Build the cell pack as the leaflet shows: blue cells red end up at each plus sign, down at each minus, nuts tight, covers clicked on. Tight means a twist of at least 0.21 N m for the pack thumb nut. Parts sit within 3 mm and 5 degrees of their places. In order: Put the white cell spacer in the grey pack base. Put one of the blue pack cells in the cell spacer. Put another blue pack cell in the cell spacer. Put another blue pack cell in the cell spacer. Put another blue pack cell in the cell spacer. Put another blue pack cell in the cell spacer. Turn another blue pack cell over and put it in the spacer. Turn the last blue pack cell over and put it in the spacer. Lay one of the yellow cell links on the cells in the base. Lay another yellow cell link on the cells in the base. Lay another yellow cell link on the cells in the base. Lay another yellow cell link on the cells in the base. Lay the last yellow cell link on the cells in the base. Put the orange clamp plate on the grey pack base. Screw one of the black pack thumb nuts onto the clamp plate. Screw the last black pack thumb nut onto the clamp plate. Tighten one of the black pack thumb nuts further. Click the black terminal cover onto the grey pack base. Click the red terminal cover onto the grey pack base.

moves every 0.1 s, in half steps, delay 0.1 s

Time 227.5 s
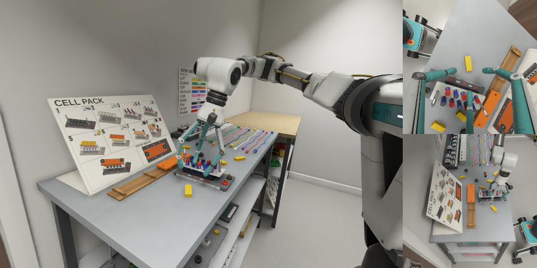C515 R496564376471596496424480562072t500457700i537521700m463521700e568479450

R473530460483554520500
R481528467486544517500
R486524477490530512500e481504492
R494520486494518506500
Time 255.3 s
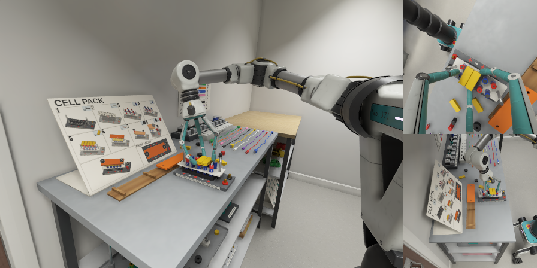C515 R506563394526595484418530549057t500465699i531517699m469517699e564485449

Rt500502500
Ri494498499
Rt500498501i499501500m502501501
hold
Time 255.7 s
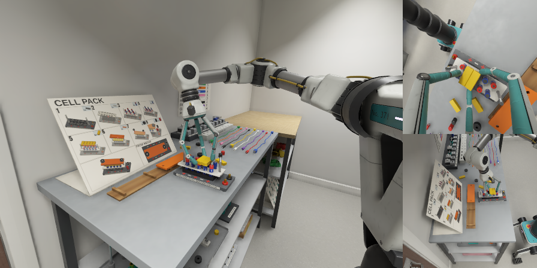C515 R506563394526595484418530549055t500468699i530516699m469516699e564485449

Rm503501500
Ri498500500m504500500
Ri497500500
hold
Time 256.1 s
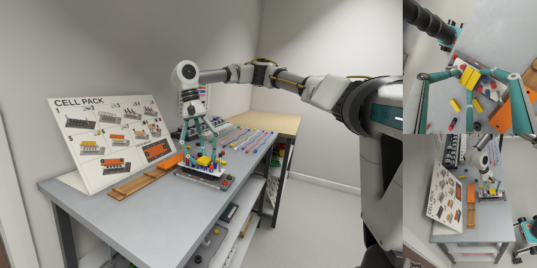C515 R506563394526595484418530549057t500466700i531517700m469518700e564485449

Ri496500500m504500499
Ri496499500
Ri495499500
Rm505499499
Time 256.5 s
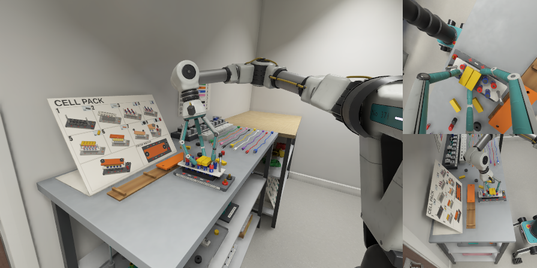C515 R506563394526595484418530549057t500466700i531518700m469518700e564485449

hold
Ri495499499
Ri494499499
Rt500497500i497500499m503500499
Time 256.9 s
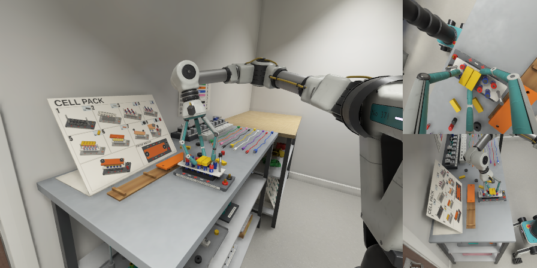C515 R506563394526595484418530549057t500466700i531518700m469518700e564485449

Rt500491500i503504499m497504499
Rt500491500i505505499m495505500
Ri505504499m495504500
Ri504501500m496501500
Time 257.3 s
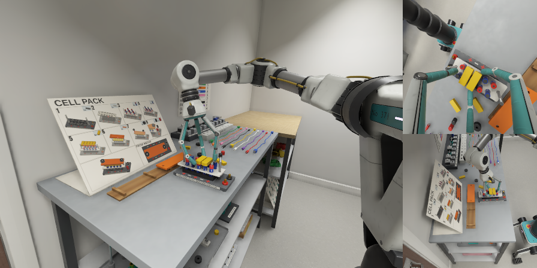C515 R506563394526595484418530549068t500458700i533521699m467521699e564485449

hold
hold
hold
R503478499501500503500t500501500i499499500m500499500
R503460505500500506500
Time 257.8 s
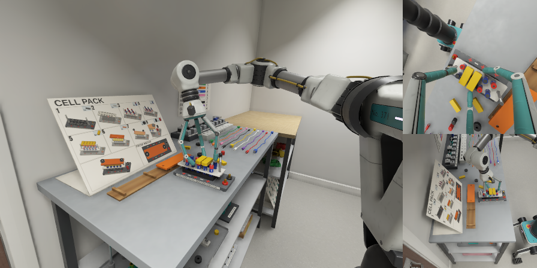C515 R506563394526595484418530549074t500457699i537522699m463522699e564485449

R501452530497498522500
R500462561496496541500
R500488594493496563500e662536565
R500512615491494577500e701562566
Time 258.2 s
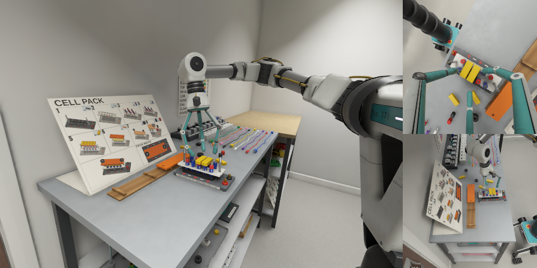C515 R504557402508598483413516548072t500458700i537521699m463521699e578485455

R500542615490494579500e706582551
R500562602491494570500
R498568568495496549500
R500560535
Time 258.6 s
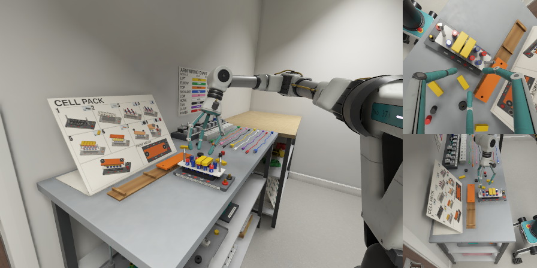C515 R501565419471593477412484545072t500458700i536521699m463521699e607498462

R499538510501500511500
R498520499
hold
hold
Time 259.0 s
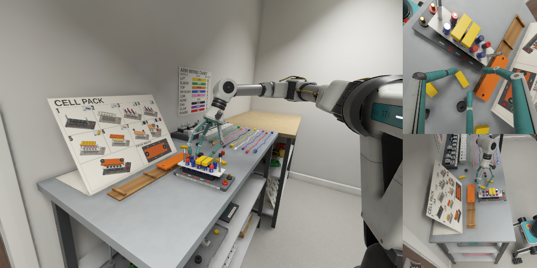C515 R501570421467591477413479545072t500458700i536521699m463521699e610500462

hold
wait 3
R501512498
R501524498498500499500
R501536498
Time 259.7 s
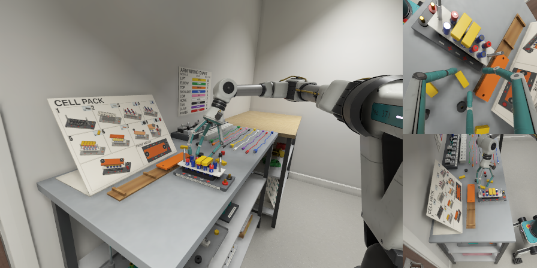C515 R501570421467591477413479545072t500458700i536521699m463521699e610500462

R501534498
R501524496
hold
hold
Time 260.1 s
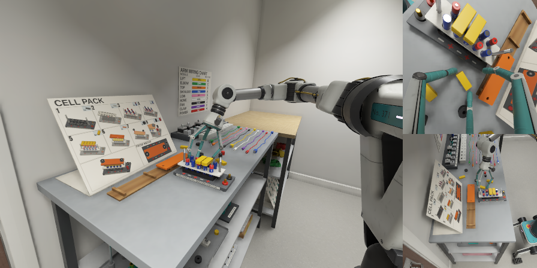C515 R501576421467591476413480545072t500458700i536521699m463521699e610502462

hold
Rt500503500i498499500m502499500
Rt500508500i493496500m507496500
R501500498t500502500i498499500m502499500
Rt500506499i492495499m508495499
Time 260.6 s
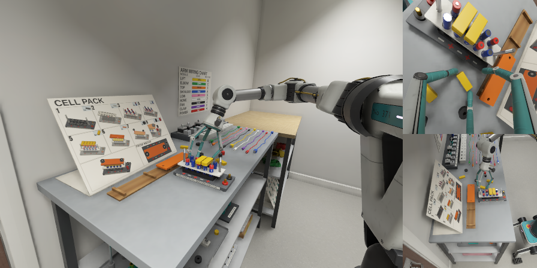C515 R501577421467591476413480545062t500463699i532519699m467519699e610502462

Rt500507499i491494499m509494499
Ri491495499
Rt500508499i494497499m507493499
Rt500508499m507492498
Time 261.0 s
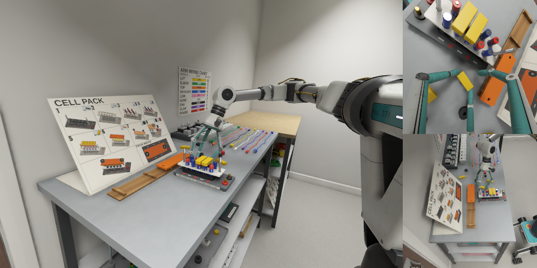C515 R501577421467591476413480545051t500466699i523513698m471519699e610502462

hold
Rm507491498
hold
R501484496
R501462496
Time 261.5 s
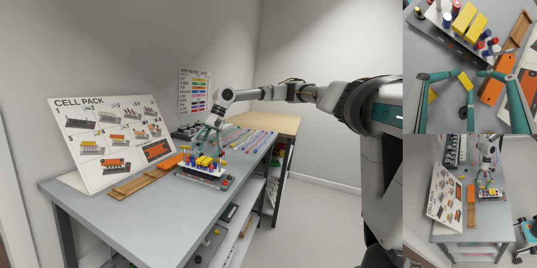C515 R501577421467591476413480545049t500467699i521512698m471520699e610502462

R504432489500508500500
R510406476500522500500
R516400455500542500500e513468498
R525410432500562500500m506490498
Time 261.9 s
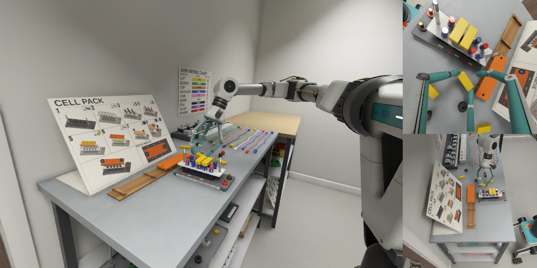C515 R501567419465591478416480551049t500467699i521512698m471520699e611500462

R530434417500578500500
R530456409500584500500
R528474408500588500500e436444491
R528484408500588500500e411430483
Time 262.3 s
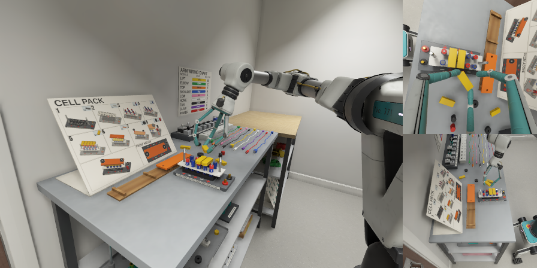C515 R505556408460591494443480580049t500466699i521512698m471519699e609494461

R527492412500586500500
R525498420500580500500
R520506435500566500500
R517514453500546500500
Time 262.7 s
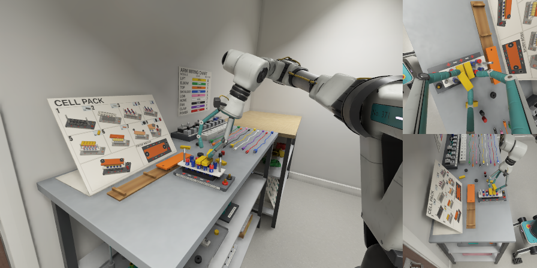C515 R510555394462591515489480597049t500466699i521512698m471519699e587479456

R509514471500528500500
R507510485
hold
hold
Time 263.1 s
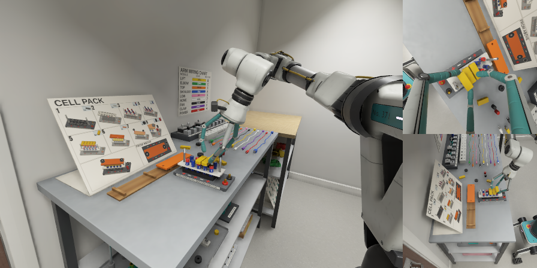C515 R511558391464591519501480598049t500466699i521512698m471519699e580477453

hold
hold
R501498498499500502500
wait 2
R501498496
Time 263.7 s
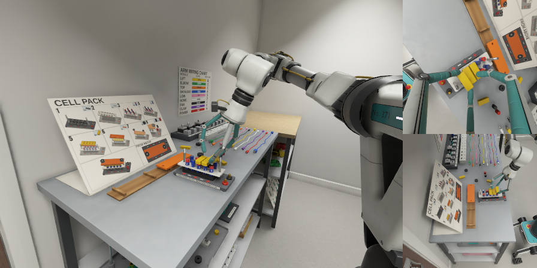C515 R511558392464591519501480598049t500466699i521512698m471519699e580477454

hold
Rm506489498
hold
hold
R501498496501502498500
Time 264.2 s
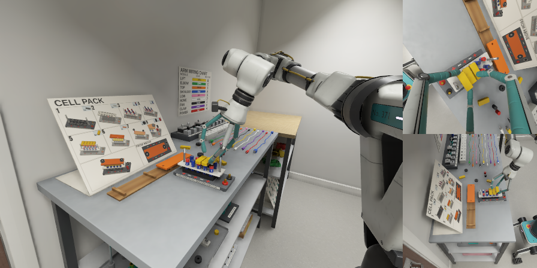C515 R511558391464591519501480598050t500466699i521512698m470518699e580477453

hold
R501500496499504496500
R501502496499504496500
R501504496
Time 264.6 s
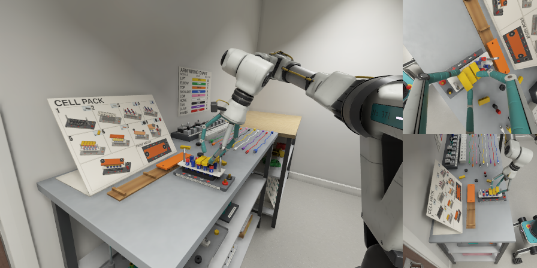C515 R511558391465592519502480598050t500466699i521512698m470518699e579477453

R501508496501502496500
R501510496501500498500
R501512496
R501512496
